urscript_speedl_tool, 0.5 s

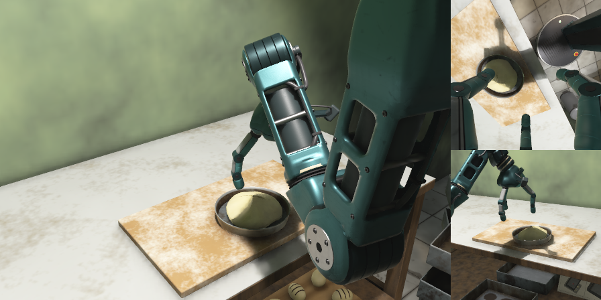R 85 388 659, 0 100 1, -38 1 -92, 118, tips 0 -68 153, 58 33 153, -58 34 153. Base. Camera 543, -1 45 89, 100 2 0

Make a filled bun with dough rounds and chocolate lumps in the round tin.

speedl(in_tool([0.021, 0.019, -0.006, 0.00, 0.00, 0.00]), a=5)
rq_move(0)
set_thumb([0.000, -0.022, 0.001])
set_index([0.019, 0.010, 0.001])
set_middle([-0.016, 0.009, 0.000])
set_base([0.000, 0.000, 0.000])
